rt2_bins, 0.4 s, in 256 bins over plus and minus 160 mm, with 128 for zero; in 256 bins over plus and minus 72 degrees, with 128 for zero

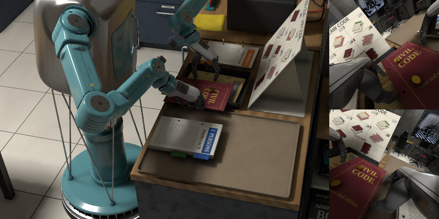R 425 -130 43, 1 33 -94, 100 -4 0, 37, tips 20 11 124, 16 83 126, 7 44 74. L 429 51 43, -1 -14 -99, -100 3 0, 37, tips 20 -11 124, 16 -83 125, 6 -44 75. Base. Camera 806 -1446 1143, -27 73 -63, 95 30 -5

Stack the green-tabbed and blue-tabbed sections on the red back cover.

0 130 113 145 128 128 128 158 124 128 128 128 128 128 128 128 128 129 111 146 128 128 128 149 125 129 128 127 126 129 128 128 128 128 128 128
